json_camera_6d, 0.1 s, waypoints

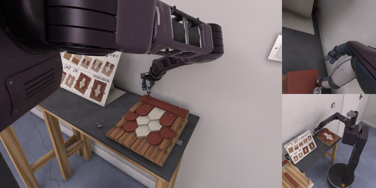R 30 -15 825, -7 86 50, -32 -49 81, 41, tips 15 14 104, 20 68 105, 5 68 105, -9 33 56, -19 33 49. Base. Camera 475, 6 -86 -50
{"arm": {"position": [0.030, -0.015, 0.825], "rotation": [-0.946, 0.103, -0.307, -0.317, -0.492, 0.811], "gripper": 0.041, "thumb": [0.015, 0.014, 0.104], "index": [0.020, 0.068, 0.105], "middle": [0.005, 0.068, 0.105], "ring": [-0.009, 0.033, 0.056], "little": [-0.019, 0.033, 0.049]}, "base": [0.000, 0.000, 0.000]}

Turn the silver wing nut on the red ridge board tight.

{"arm": {"position": [0.039, -0.014, 0.826], "rotation": [-0.945, 0.098, -0.313, -0.318, -0.496, 0.808], "gripper": 0.039, "thumb": [0.011, 0.015, 0.104], "index": [0.020, 0.068, 0.105], "middle": [0.005, 0.068, 0.105], "ring": [-0.009, 0.033, 0.056], "little": [-0.018, 0.033, 0.049]}, "base": [0.000, 0.000, 0.000]}
